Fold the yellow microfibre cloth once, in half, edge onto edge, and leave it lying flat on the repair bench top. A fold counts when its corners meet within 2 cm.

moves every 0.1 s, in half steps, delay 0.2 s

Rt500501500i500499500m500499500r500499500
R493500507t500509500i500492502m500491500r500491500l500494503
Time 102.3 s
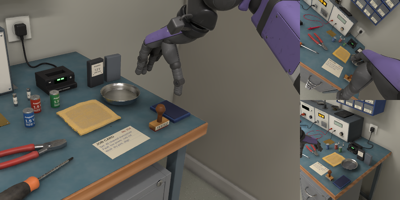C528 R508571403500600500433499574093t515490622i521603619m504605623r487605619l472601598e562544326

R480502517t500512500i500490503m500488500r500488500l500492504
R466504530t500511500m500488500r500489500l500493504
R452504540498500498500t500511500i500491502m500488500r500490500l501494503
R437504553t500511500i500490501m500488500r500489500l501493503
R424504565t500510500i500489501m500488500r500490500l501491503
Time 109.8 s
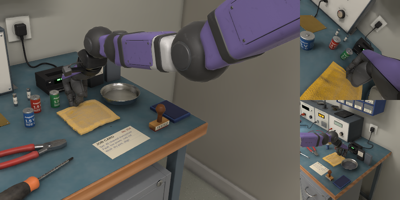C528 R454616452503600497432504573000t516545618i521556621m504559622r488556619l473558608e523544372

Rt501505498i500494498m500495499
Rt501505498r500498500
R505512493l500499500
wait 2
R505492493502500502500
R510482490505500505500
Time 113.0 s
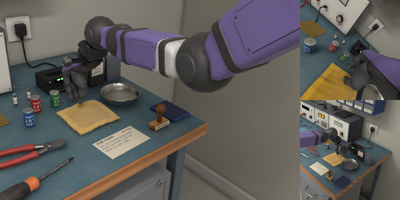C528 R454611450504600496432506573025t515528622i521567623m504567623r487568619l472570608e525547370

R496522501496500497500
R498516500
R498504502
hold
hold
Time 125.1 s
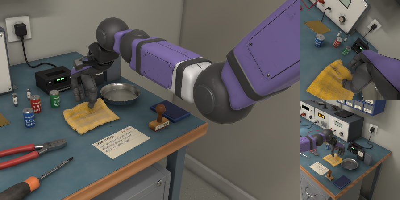C528 R462608444504600496432506573041t515519622i521576623m504576623r487576619l472578607e532557362

hold
R500500500l501499500
hold
hold
R508500489t500504500i500497500m500496500r500496500l499490501
R518498479502500502500t500512500i500489500m500489500r500488500
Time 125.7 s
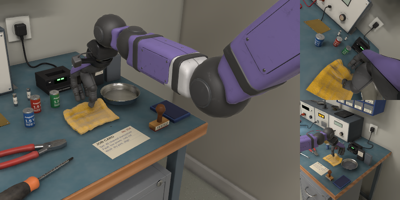C528 R462608444506600494432508573042t515519622i521576623m504576623r487576619l473577607e531555363

R530500463501500504500m500489500
R535502456503500505500t500503500i500499500m500499500r500496500l501500500
R530516459503500505500t501510497i500496499m500498499r500498500l501499500
R525530468t500499500i500499500m500499500l500499500
R513532484t500508498i500494499m500496499
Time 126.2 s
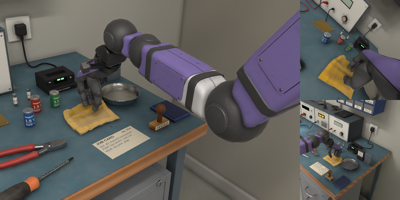C528 R469609435503600497432505573022t516530621i521568623m504568623r487566619l473568608e539564354

R505528495t501513495i500491498m500495499
R500518500t499499501i500500501m500499500
Rt500499501i500502501
Rt500504499i500499500m500498500
Rt500495502i500501500m500501501
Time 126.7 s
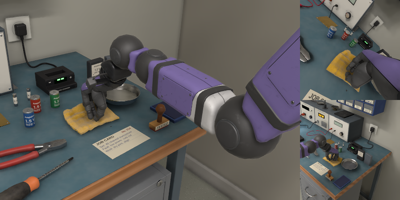C528 R470615433502600497432504573012t515536620i521563623m504563622r487565619l472567608e540565351

hold
R500502500
R500504500
R500506500
R500506500
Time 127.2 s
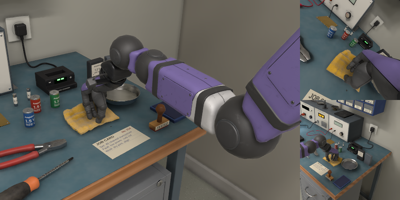C528 R470615433503600497432504573017t515532622i521564623m504564623r487565619l472566608e540565351

R500506500
R500508500
hold
R500506498500500500500
R505506495i500502501
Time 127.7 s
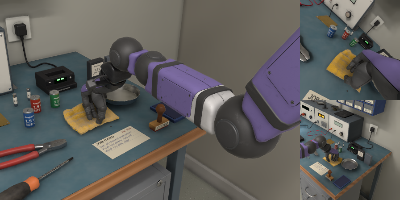C528 R470616434502600497432504573017t515531622i521563622m504563622r487565619l472567608e540565351

R508506491m500502501
R513506486t499500500m500502501
R516506483
R518508481i501500500
R518510479i501499500m500496499
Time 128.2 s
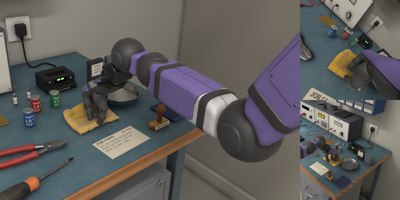C528 R471615432502600498432503573020t515531622i521565623m504568624r487565619l472567608e542567349

R520510479i500499500m500493499
R520510479m500492498
R518510481m501490498
R515510485m501489497
Rm501489497
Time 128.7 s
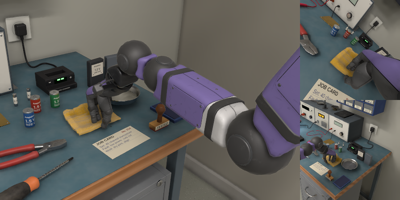C528 R475615428502600498432503573021t515531622i521565623m504569624r487565619l472567608e545569345

Rm500491497
Rm500493497
R503506494i500499500
hold
R500498498500500500500t500496500i500503500m500503500r500504500l500504500
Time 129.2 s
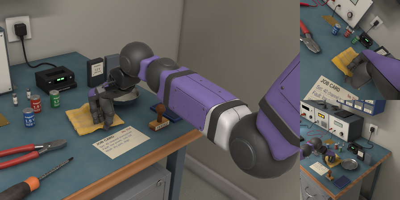C528 R476616428502600497432503573017t515531622i521565623m504560621r487565619l472567608e545569344

R502488498t500487500i500512499m499511501r500513500l501511499
R502476498i500515498m499514501l501511499
R495462507i500512499m500514501
R487456516498502500500i500504500l500503500
R476470530498504500500i500499501l499502500
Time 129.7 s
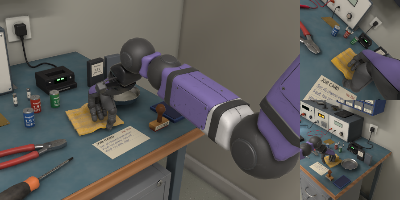C528 R476611428502600498432503573042t514519622i521579622m504573622r487577619l473578607e545569345

R470488541500506498500
R465498544500506498500
R463500544500506500500
R465500544500508500500
R467502543
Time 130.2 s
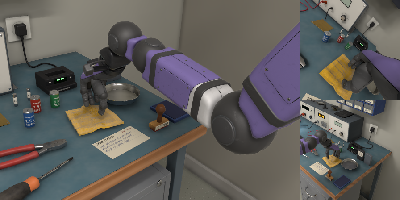C528 R468608438502600496435504576045t514518622i521578623m504577622r487578619l472579607e537563354

R473502535500504500500
R481500527502504500500
R489500512
hold
R500500500500500500500
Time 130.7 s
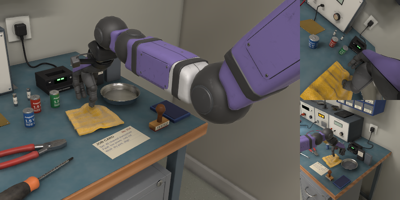C528 R462608446502600497439504579045t514518622i521578623m504577622r487578619l472579607e531557361

hold
R500502500
R500512500
R500522500502500500500
R500528500
R500528500
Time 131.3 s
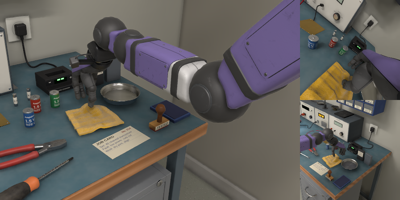C528 R462609446502600497439504579045t514518622i521578623m504577622r487578619l472579607e531557361

R500522500
R500516500
R500512500
R500508500t501502500r500498500l500498500
R500504498t501506499i500497500r500495500l500495501
